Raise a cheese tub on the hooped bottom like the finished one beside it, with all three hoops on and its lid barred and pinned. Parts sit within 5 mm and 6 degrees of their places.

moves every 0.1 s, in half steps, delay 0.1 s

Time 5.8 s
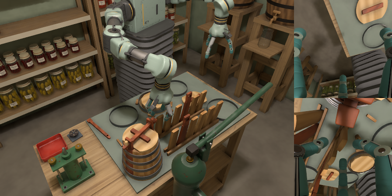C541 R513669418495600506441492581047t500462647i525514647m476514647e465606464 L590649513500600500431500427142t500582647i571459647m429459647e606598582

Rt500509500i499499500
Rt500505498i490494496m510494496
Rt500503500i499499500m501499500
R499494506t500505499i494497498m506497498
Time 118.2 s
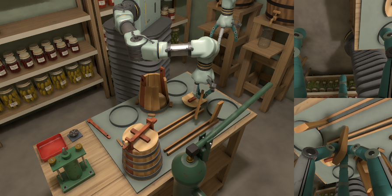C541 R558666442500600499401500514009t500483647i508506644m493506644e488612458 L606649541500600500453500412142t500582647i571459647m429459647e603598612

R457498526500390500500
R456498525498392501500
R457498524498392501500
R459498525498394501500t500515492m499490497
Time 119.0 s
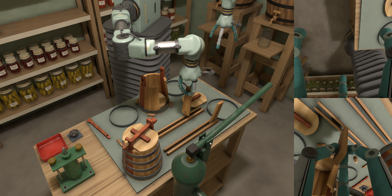C541 R546667448500600499444499417009t500483646i508507644m493506644e475608456 L606649541500600500453500412142t500582647i571459647m429459647e603598612

R462498523500406500500
R462498523498408501500
R462498523498412501500
R462498523498414501500
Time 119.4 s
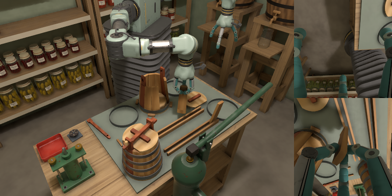C541 R541667451501600499484499401009t500483646i508507644m493506644e470607455 L606649541500600500453500412142t500582647i571459647m429459647e603598612

R462498523500418500500
R462498523500422500500
R460498524500426500500
R452500530498434501500
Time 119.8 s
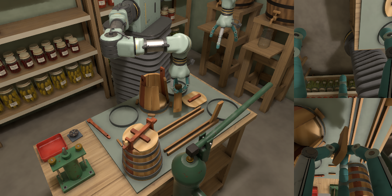C541 R535668454501600499526498404009t500483646i508507644m493506644e464607455 L606649541500600500453500412142t500582647i571459647m429459647e603598612

R443502540498442501500
R432506556498456501500
R428508567500468500500
R437510565
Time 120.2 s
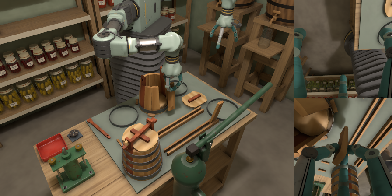C541 R525669461501600498555498417009t500483646i508507644m493506644e454607456 L606649541500600500453500412142t500582647i571459647m429459647e603598612

R452508556
R470506536
hold
R495498509
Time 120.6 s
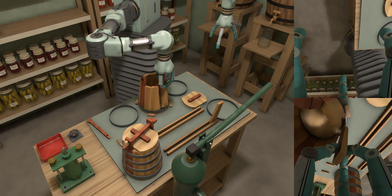C541 R519670468502600498558498419009t500483646i508507644m493506644e449608457 L606649541500600500453500412142t500582647i571459647m429459647e603598611

hold
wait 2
R495498504
R492500503500498500500
R488504502
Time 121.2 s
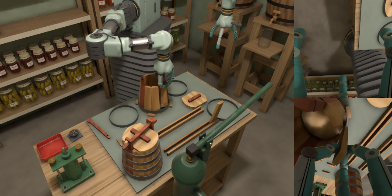C541 R519670468501600499558498419009t500483646i508507644m493506644e449608457 L606649541500600500453500412142t500582647i571459647m429459647e603598611

R486510501502498499500
R486516501
R488522502
R492526503
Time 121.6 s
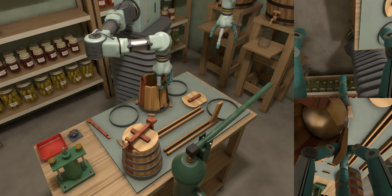C541 R517672468502600499559498419009t500483646i508507644m493506644e446609458 L606649541500600500453500412142t500582647i571459647m429459647e603598611

R497528502
R500526503
R500522503t500512494i500493498m500492498
Rt500504498i500497499m500497499
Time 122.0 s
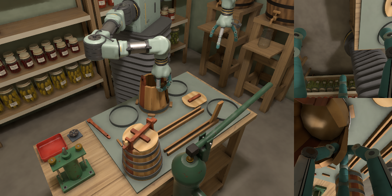C541 R517676468502600499559498419009t500483646i508507644m493506644e446610458 L606649541500600500453500412142t500582647i571459647m429459647e603598611

Rt500499500i501500500m499500500
Rt500498500i502501500m498501500
Rt500497500i503502500m496502500
Rt500496499i504502500m496502500
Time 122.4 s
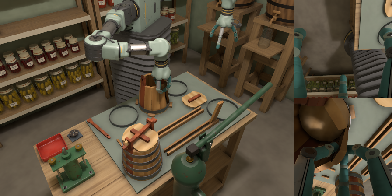C541 R517678468502600499559498419012t500481647i509507644m492507644e446610457 L606649541500600500453500412142t500582647i571459647m429459647e603598611

Rt500493500i509504502m490505502
Rt500496500i509504502m490504502
Ri508503502m491503502
hold
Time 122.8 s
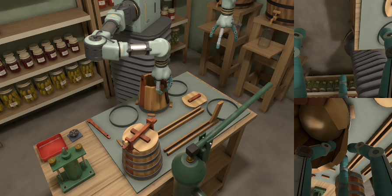C541 R517678468502600500559498419029t500475646i518511646m482511646e446610457 L606649541500600500453500412142t500582647i571459647m429459647e603598611

Ri503501501
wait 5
R498498501
hold
hold
R498484501
R500464503
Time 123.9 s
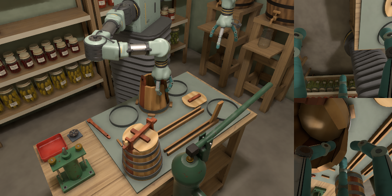C541 R517678467502600500559498419033t500475646i521512647m479512646e446610458 L606649541500600500453500412142t500582647i571459647m429459647e603598611

R501432502500506500500
R506408501500516500500
R513396497500536500500
R523396494501558502500
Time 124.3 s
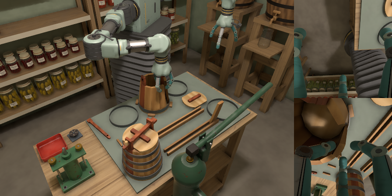C541 R517671467502600499557498418033t500475646i521512647m479512646e446609458 L606649541500600500453500412142t500582647i571459647m429459647e603598611

R534408488503580500500
R546422484503596500500
R554438481502604499500
R559450478500608500500
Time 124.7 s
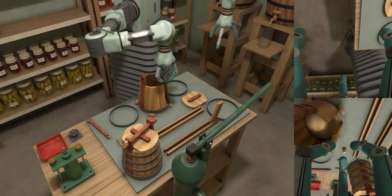C541 R521657465502600500525500403033t500475646i521512647m479512646e451605457 L606649541500600500453500412142t500582647i571459647m429459647e603598611

R563460476500610500500
R569468474500610500500
R572478471500610500500
R574484472500610500500
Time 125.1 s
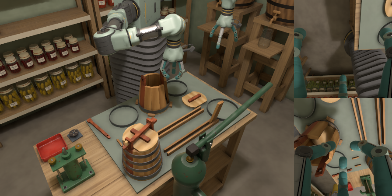C541 R531650461501600500469500405033t500475646i521512647m479512646e461603456 L606649541500600500453500412142t500582647i571459647m429459647e603598611

R578490469500610500500
R580492469500610500500
R580494469499610498500
R580496469499610498500
